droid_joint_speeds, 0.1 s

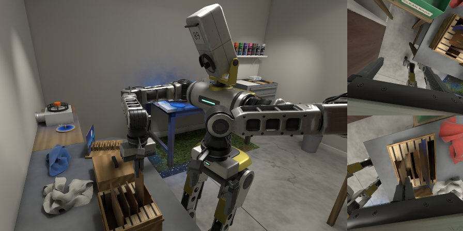R joints 88 10 -87 81 -92 92 -9, 461 12 210, 0 0 -100, 98 -17 0, 3. L joints 130 60 -125 112 -72 84 -135, 400 280 280, 0 0 -100, 0 -100 0, 110. Torso joints 464. Base. Camera 737 530 650, -59 -72 -35, -78 62 4

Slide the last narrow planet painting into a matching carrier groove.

[-0.03, 0.00, -0.02, -0.01, -0.03, -0.03, 0.00, 1.00, 0.00, 0.00, 0.00, 0.00, 0.00, 0.00, 0.00, 0.00, 0.000, 0.000, 0.000, 0.00]
